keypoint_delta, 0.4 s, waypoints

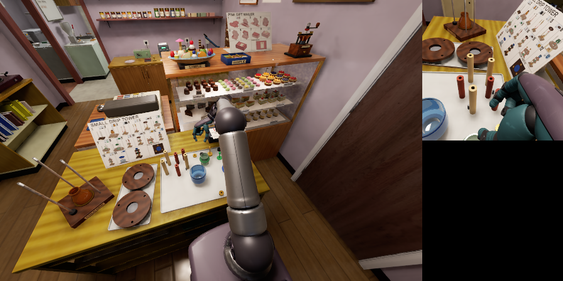R -62 568 589, -6 88 -47, -99 0 12, 21, tips 15 21 125, 15 72 125, 6 44 75, -10 40 66, -22 39 59. Base. Camera 774, 0 70 72, 100 0 0

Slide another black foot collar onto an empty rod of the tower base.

R498500499500500500500500500t500500499i500500500m500500500r500500500l500500500 B502487500
